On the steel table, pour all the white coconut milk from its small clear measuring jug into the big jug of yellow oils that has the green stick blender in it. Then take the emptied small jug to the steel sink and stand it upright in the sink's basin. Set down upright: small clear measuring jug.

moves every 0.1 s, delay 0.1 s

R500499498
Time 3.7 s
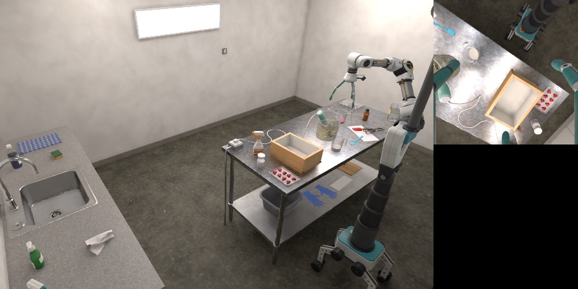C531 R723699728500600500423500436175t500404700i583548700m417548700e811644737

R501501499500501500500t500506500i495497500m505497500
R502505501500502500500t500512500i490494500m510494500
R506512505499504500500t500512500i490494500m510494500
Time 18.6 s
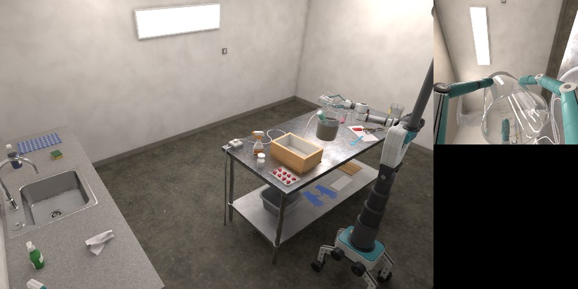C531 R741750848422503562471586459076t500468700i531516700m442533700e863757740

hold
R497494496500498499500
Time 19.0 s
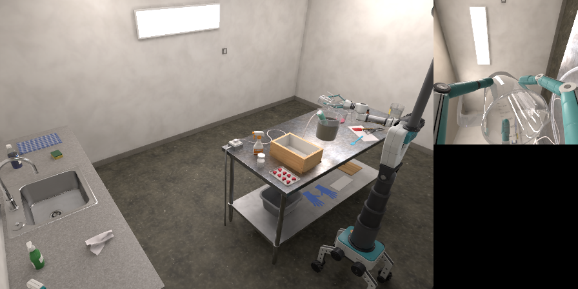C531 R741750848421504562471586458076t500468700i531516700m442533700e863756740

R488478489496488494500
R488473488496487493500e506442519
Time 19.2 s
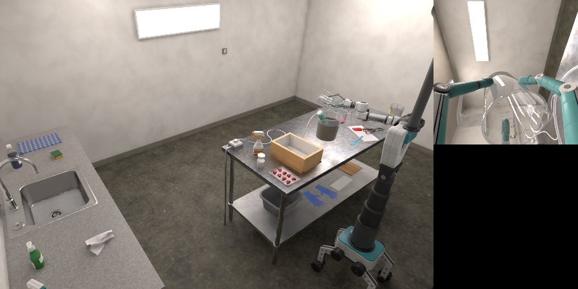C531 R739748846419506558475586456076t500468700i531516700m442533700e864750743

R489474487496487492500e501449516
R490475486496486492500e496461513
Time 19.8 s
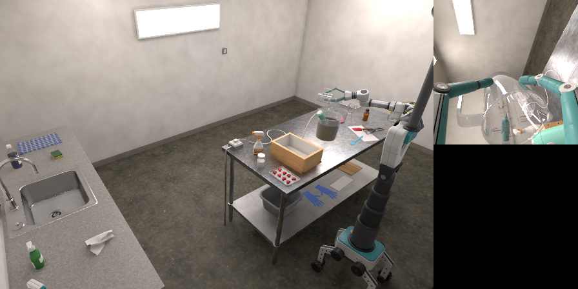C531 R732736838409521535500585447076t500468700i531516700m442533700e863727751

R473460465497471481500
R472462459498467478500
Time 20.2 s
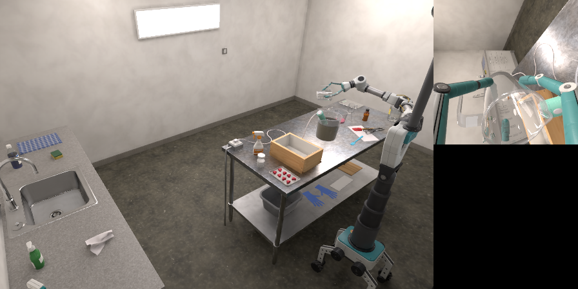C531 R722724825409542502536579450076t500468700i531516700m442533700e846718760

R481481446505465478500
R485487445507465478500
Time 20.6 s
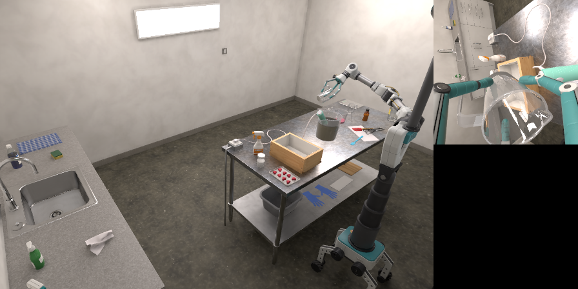C531 R716718805432566469573565479076t500468700i531516700m442533700e821704765

R499505444514466483500
R502509445516466484500
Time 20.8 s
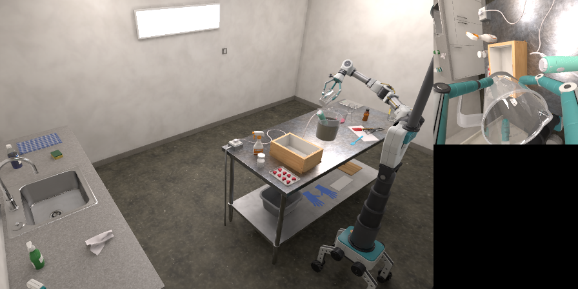C531 R716719795448576461582557501076t500468700i531516700m442533700e812699765

R505511447517465486500
R508511448518465488500
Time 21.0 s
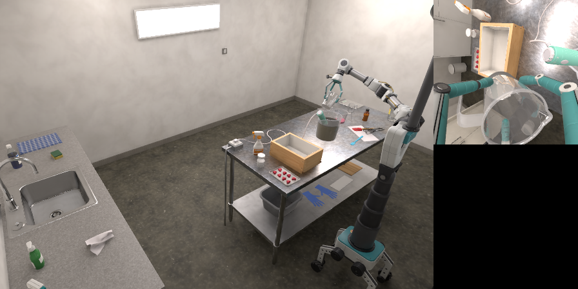C531 R717721785465584460585547524076t500468700i531516700m442533700e808696764

R511511450520465490500e502482496
R513511451521465492500e510478495
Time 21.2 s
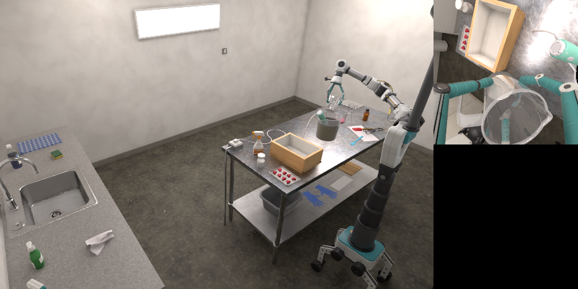C531 R719724776480591464580536548076t500468700i531516700m442533700e806693763

R515511454521466495500e516476494
R517513457521466497500e520478494
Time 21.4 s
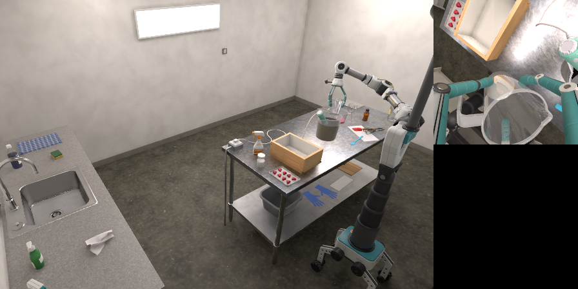C531 R723727768492596474569524569076t500468700i531516700m442533700e808689762

R518513461521466500500e524486496
R518513464521466502500e525492497
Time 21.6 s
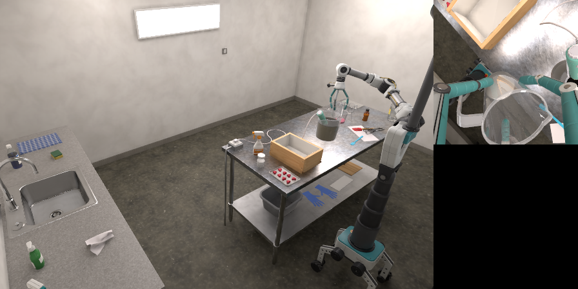C531 R726729761499599486553512584076t500468700i531516700m442533700e811684761

R517511468519468504500
R515510473517470505500
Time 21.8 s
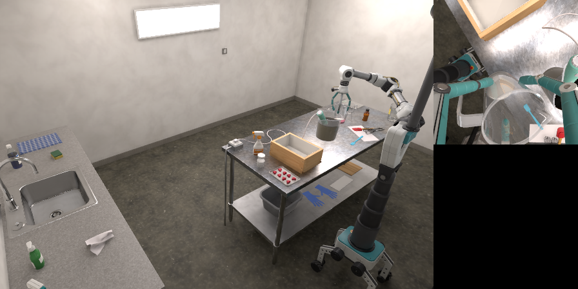C531 R729732756499600500533500594076t500468700i531516700m442533700e815682761

R512508479514475505500
R509506484511480505500
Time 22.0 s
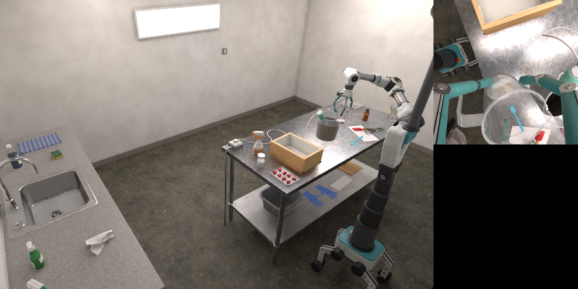C531 R732734751495599511514489598076t500468700i531516700m442533700e820682760

R505504489507486504500
R503502492504491503500
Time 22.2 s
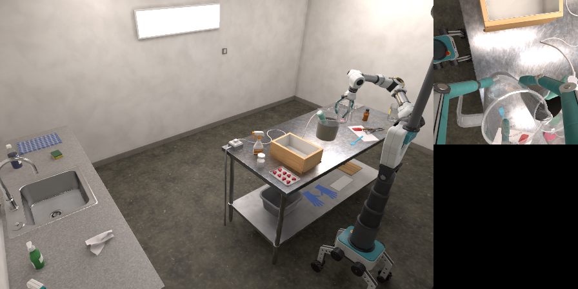C531 R734736749490598518501482598076t500468700i531516700m442533700e824683760

R501501495502495502500
hold
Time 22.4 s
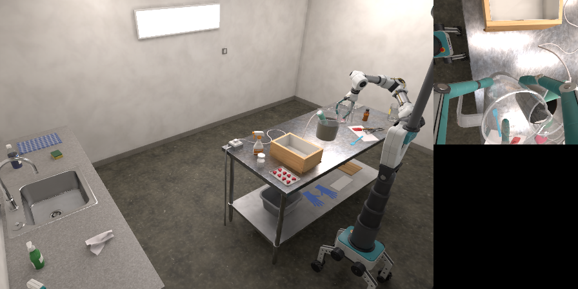C531 R734736748486597521495478597076t500468700i531516700m442533700e826684760

hold
hold
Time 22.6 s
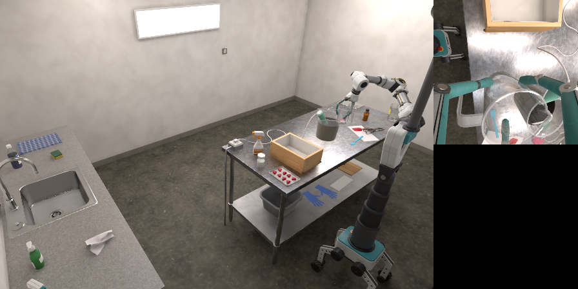C531 R734737748485597521493478597076t500468700i531516700m442533700e827684760

B500501500
B500505500
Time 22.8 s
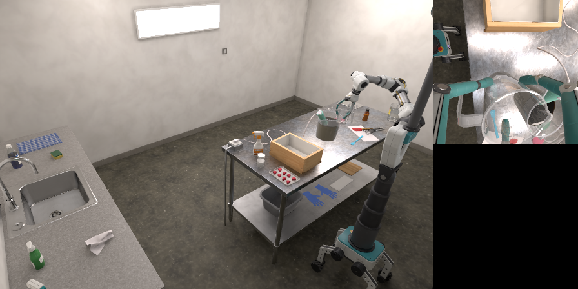C531 R734737748485597521493478597076t500468700i531516700m442533700e827684760

B501511500
B501517500
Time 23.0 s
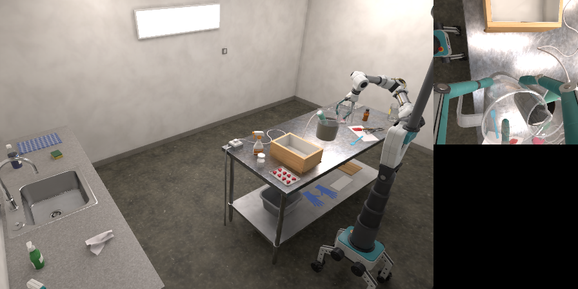C531 R734737748485597521493478597076t500468700i531516700m442533700e826684760

B502523501
B502528501
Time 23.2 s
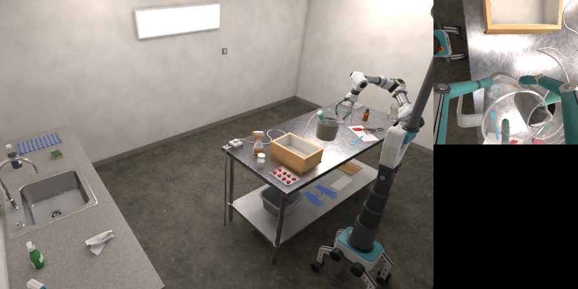C531 R732737746485597521493478597076t500468700i531516700m442533700e822684758

B502534500
B503539501
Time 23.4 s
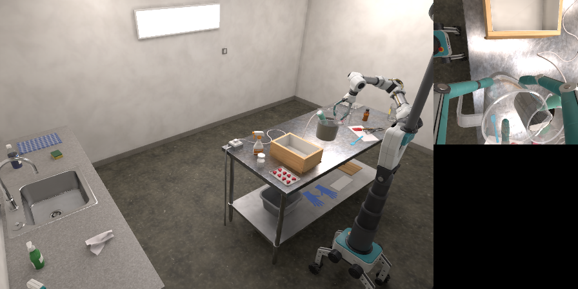C531 R726737742485597521493478597076t500468700i531516700m442533700e817683754

B503543501
B503548501
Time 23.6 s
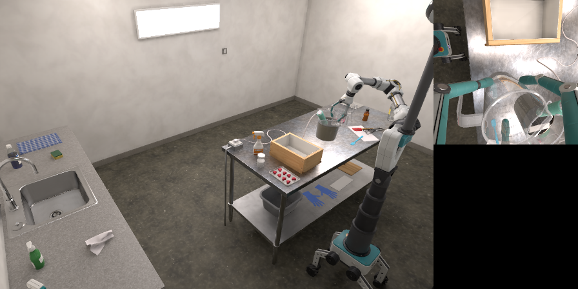C531 R719737736485597521493478597076t500468700i531516700m442533700e809683749

B503553501
B504556501
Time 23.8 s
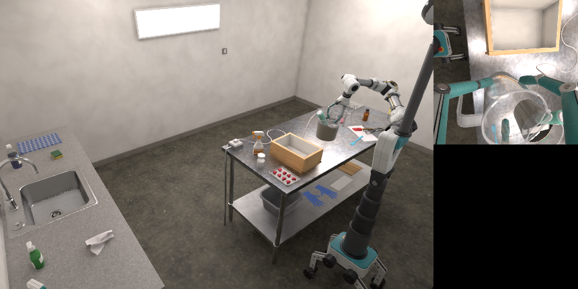C531 R710737730485597521492478597076t500468700i531516700m442533700e801683743

B504560501
B504563501
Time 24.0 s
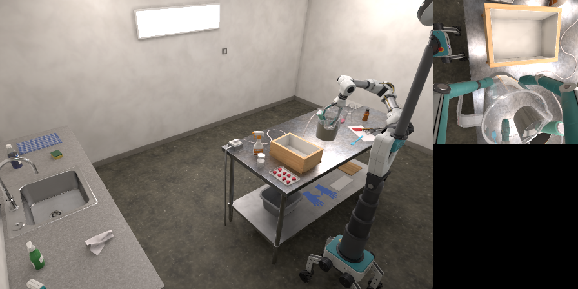C531 R700737722485597521492478597076t500468700i531516700m442533700e791683736

B504566502
B505568502
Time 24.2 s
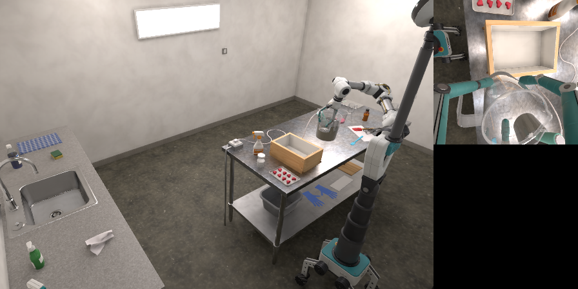C531 R688737714485597521492478597076t500468700i531516700m442533700e780683727

B505570501
B505571501
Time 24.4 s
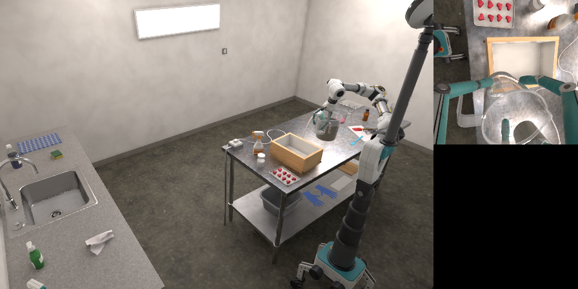C531 R676737705485597521492478597076t500468700i531516700m442533700e767684719

B505572502
B505572502
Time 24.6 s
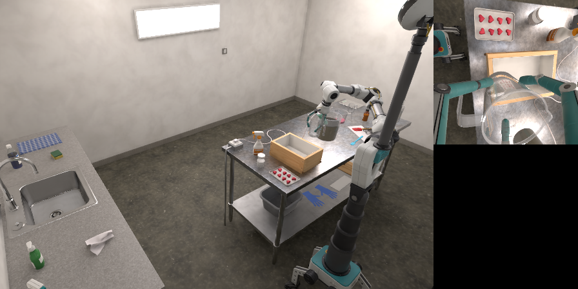C531 R663737695485597521492478597076t500468700i531516700m442533700e755684709

B505572501
B505572501
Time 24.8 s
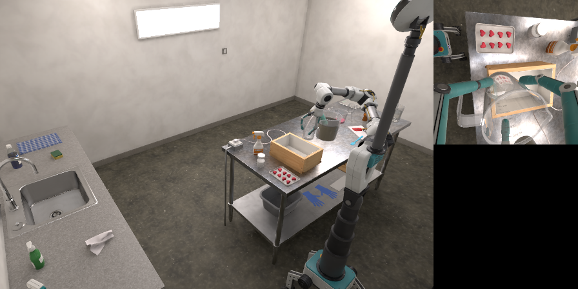C531 R650737686485597521491478597076t500468700i531516700m442533700e742684700

B504570501
B504568501
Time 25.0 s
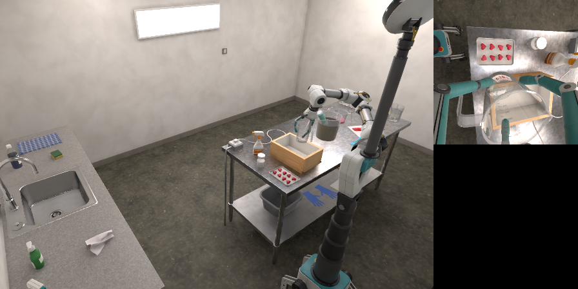C531 R637737676485597521491478597076t500468700i531516700m442533700e729684690

B504566502
B504564502
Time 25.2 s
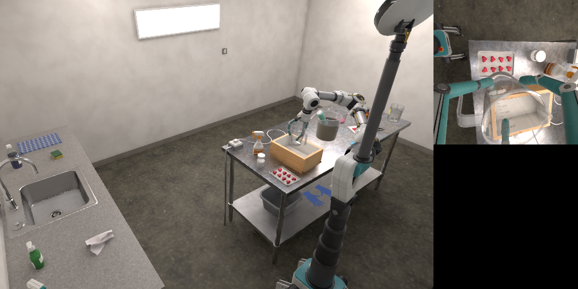C531 R624737666485597521491478597076t500468700i531516700m442533700e717684681

B504561501
B504558501
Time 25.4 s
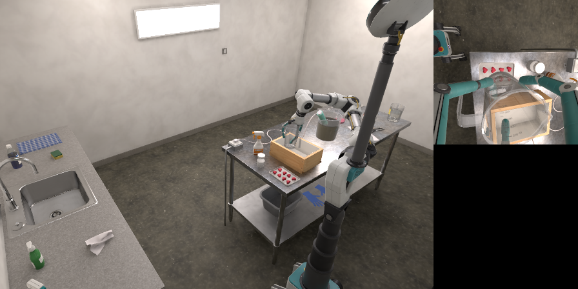C531 R613737658485597521491478597076t500468700i531516700m442533700e705684672

B504554501
B504549501
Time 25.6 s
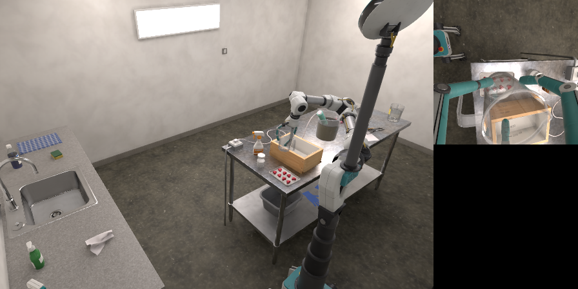C531 R602737650485597521491478597076t500468700i531516700m442533700e695684664

B503544501
B502540501
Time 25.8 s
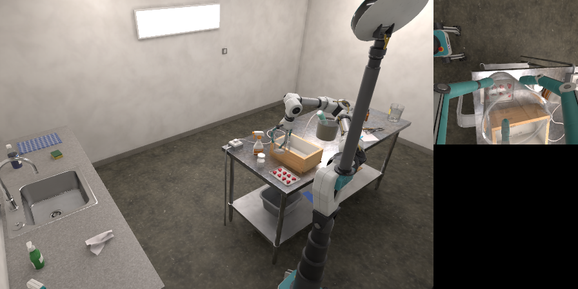C531 R593737643485597521491478597076t500468700i531516700m442533700e686684658

B502535501
B502530500
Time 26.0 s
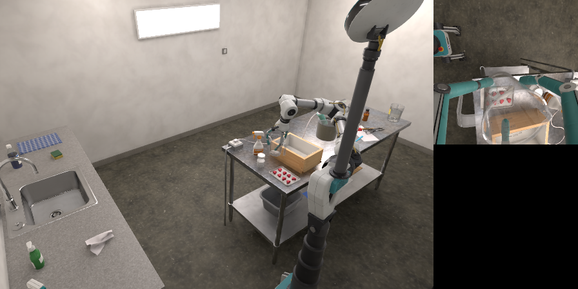C531 R586737637485597520490478597076t500468700i531516700m442533700e679684652

B502524500
B501518501
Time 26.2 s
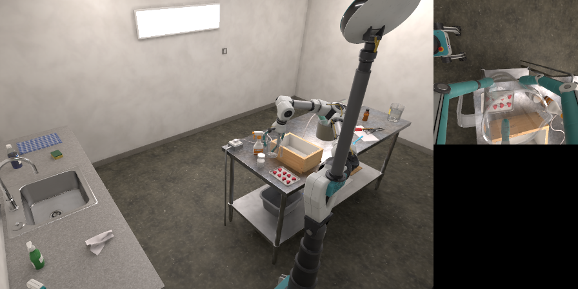C531 R581737633485597521490478597076t500468700i531516700m442533700e674684648

B501512501
B500506500
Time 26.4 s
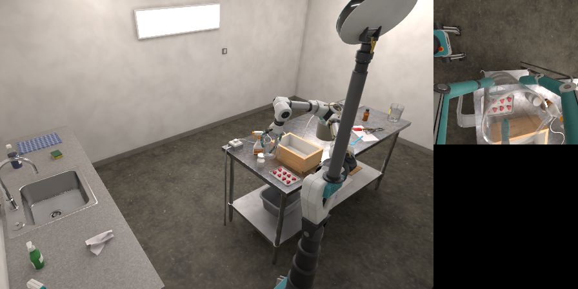C531 R577737630485597521490478597076t500468700i531516700m442533700e670684646

B502502502
B509501510
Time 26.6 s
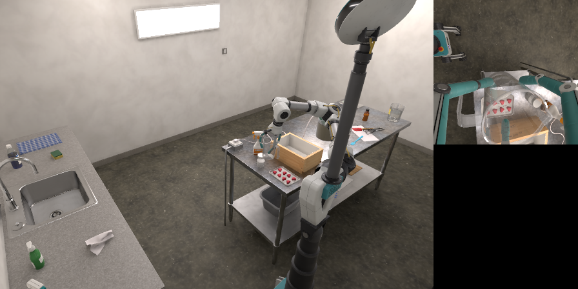C531 R576737629485597521490478597076t500468700i531516700m442533700e669684645

B519502522
B529504534
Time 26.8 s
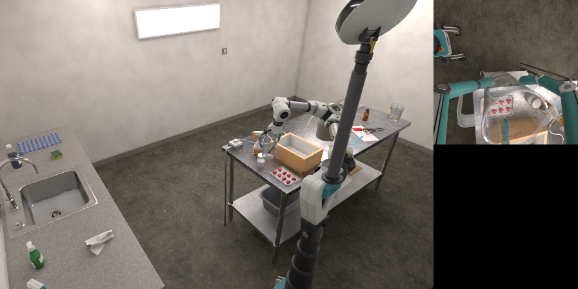C531 R574736630484597520489478597076t500468700i531516700m442533700e666684646

B537506544
B545508553
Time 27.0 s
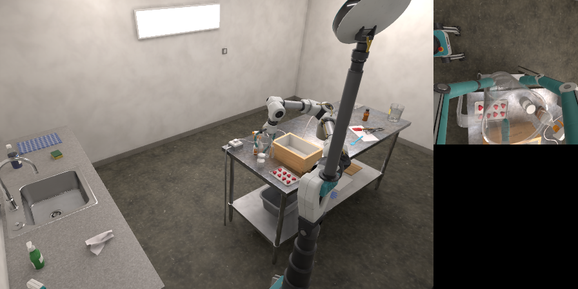C531 R564737632483597519484478596076t500468700i531516700m442533700e654684652

B552509561
B558510567
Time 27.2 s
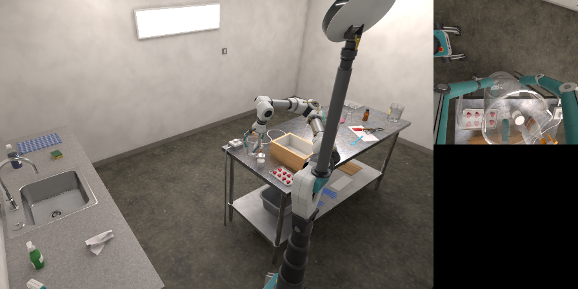C531 R547737633481597518476478595076t500468700i531516700m442533700e635684660

B561511572
B564511576
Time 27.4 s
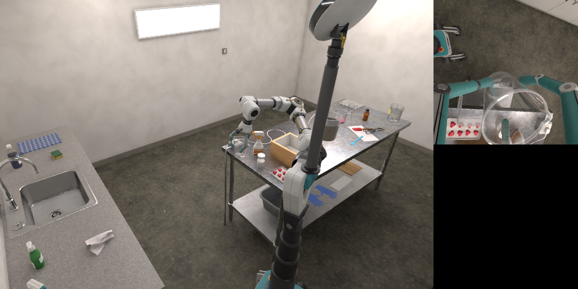C531 R525737632480597516467478592076t500468700i531516700m442533700e610684669

R501498497 B565512577
B564512576
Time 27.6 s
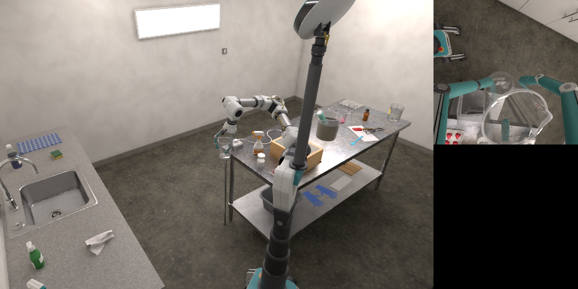C531 R501737629478597513456478587076t500468700i531516700m442533700e581684675

B561511574
B558510570
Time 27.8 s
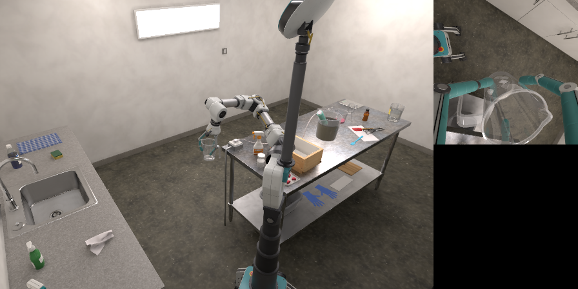C531 R477737623477597511446478582076t500468700i531516700m442533700e551684678

B553509563
B547508555
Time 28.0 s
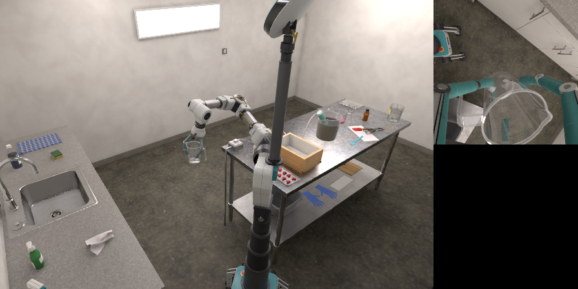C531 R456737614476597508438478575076t500468700i531516700m442533700e524684677

B540506547
B531505537
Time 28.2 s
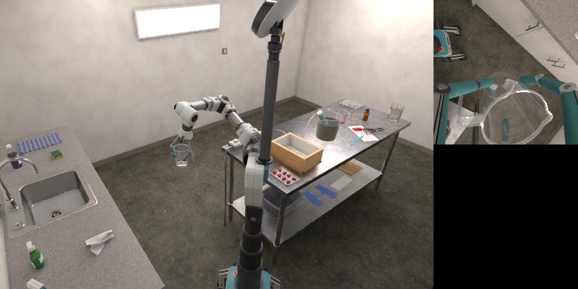C531 R440737606475597506431478569076t500468700i531516700m442533700e502684675

B521503526
B512502514
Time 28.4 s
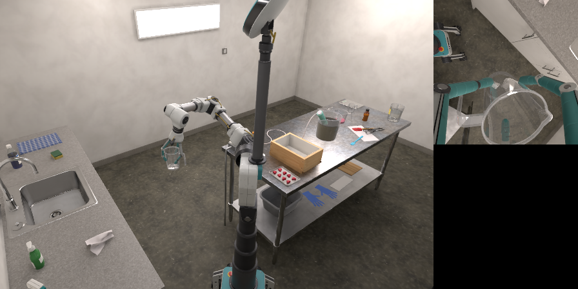C531 R429737599475597505427478565076t500468700i531516700m442533700e487684672

B505499506
B503495504
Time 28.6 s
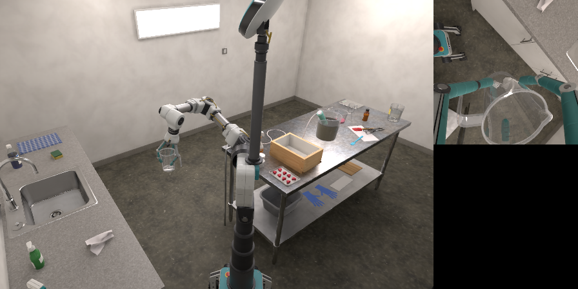C531 R425737596475597504426478563076t500468700i531516700m442533700e481684671

B506489508
B512483514
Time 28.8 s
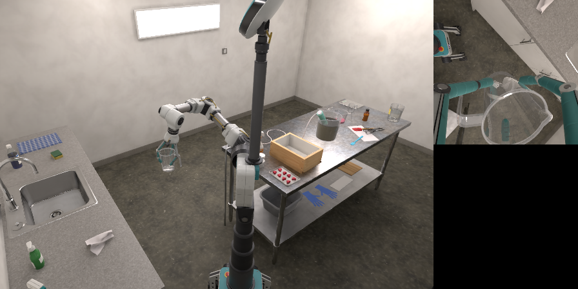C531 R425736596474597504425478563076t500468700i531516700m442533700e480684672

B517477520
B521472524
